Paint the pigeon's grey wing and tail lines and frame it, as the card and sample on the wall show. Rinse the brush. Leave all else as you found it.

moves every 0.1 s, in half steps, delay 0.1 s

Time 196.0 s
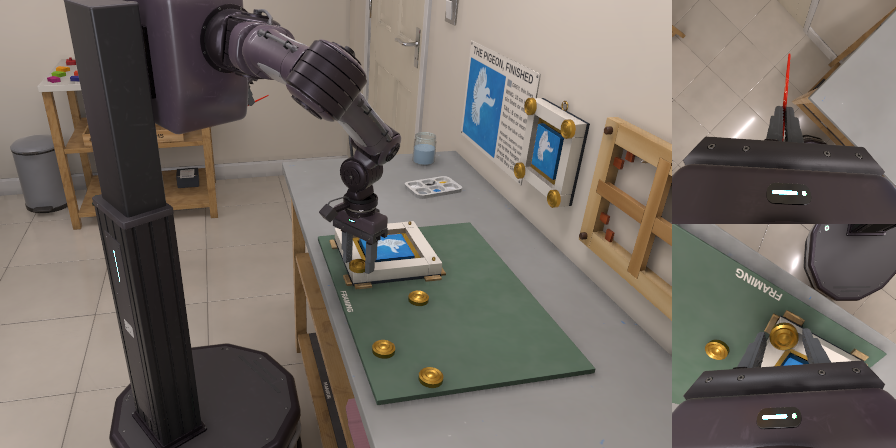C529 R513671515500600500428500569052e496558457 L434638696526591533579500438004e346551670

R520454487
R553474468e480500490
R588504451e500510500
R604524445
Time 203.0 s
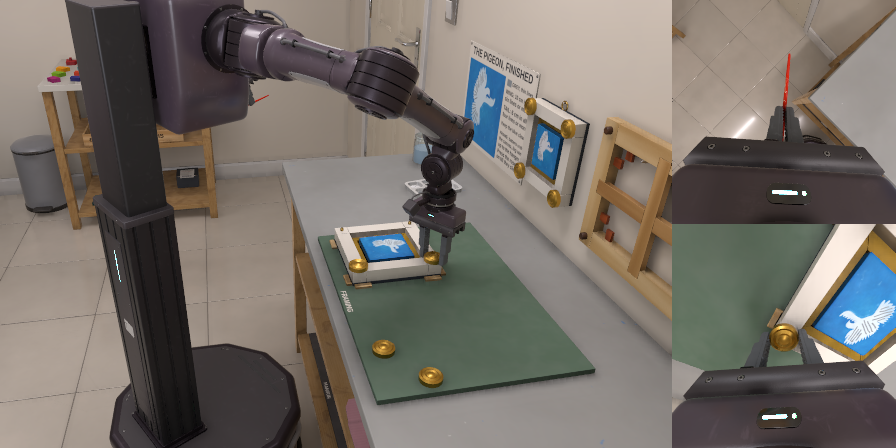C529 R554672523501600500427501568040e517562472 L434638696526591533579500438004e345552669

hold
hold
hold
hold
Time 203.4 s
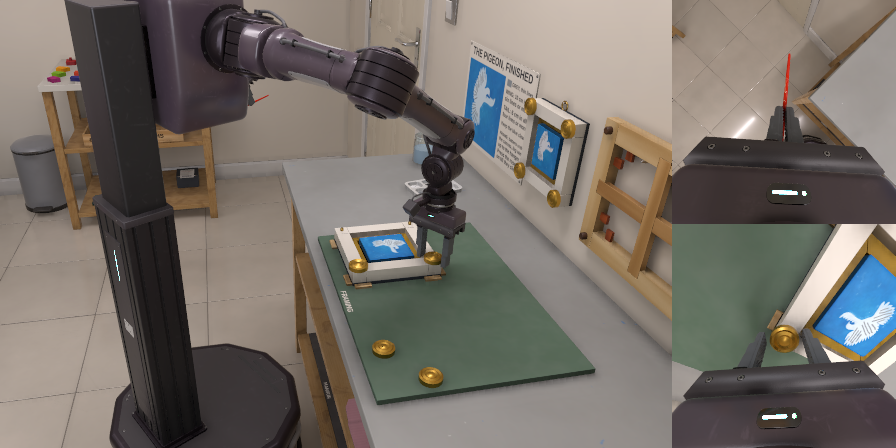C529 R554672523500600500427500569052e517562473 L434638695526591533579500438004e345552669

hold
hold
hold
R498474494502500499506
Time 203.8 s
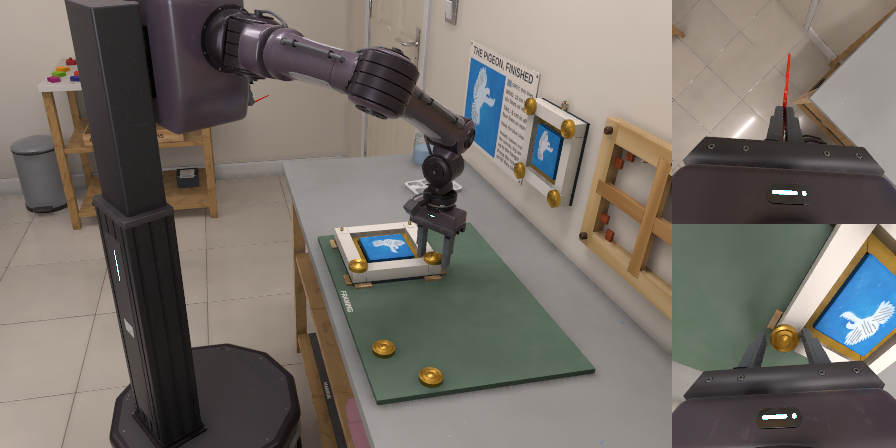C529 R554672523499600500427500568052e518563473 L434638696526591533579500438004e345552669

R496454481
R488468444
R482494406e444494452 Le505494504
R482508386e437496452
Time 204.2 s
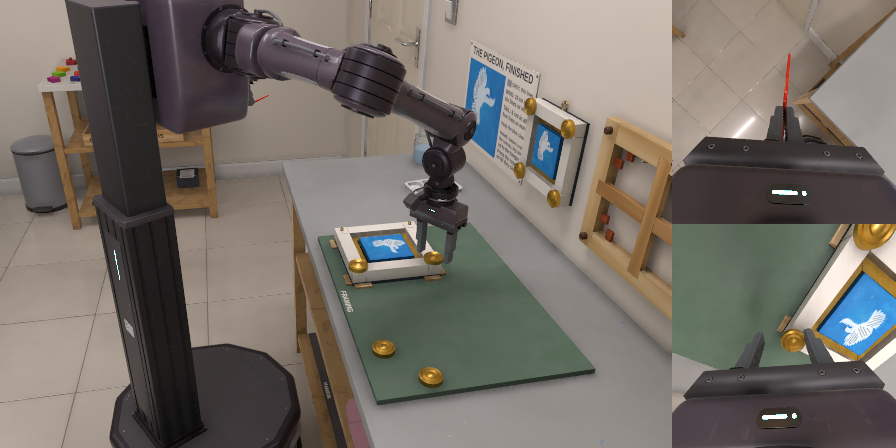C529 R553666514500600500427500568058e512560467 L434638696526591533579500438004e345552669

R482510386e439494458
R481510384e442490466
R482510386e448490471
R482508386e454488479
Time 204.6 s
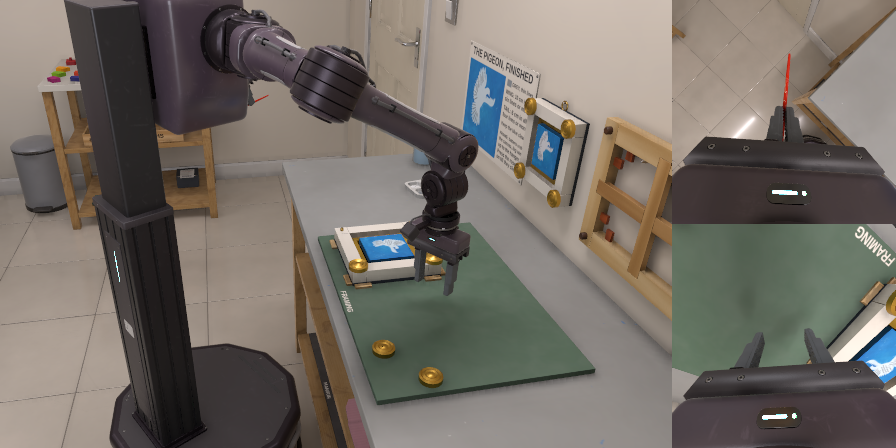C529 R549669489500600501427499568058e497559457 L434638695526591533579500438004e345552669

R482508386e461492484
R481510384
R481510387
R483508390
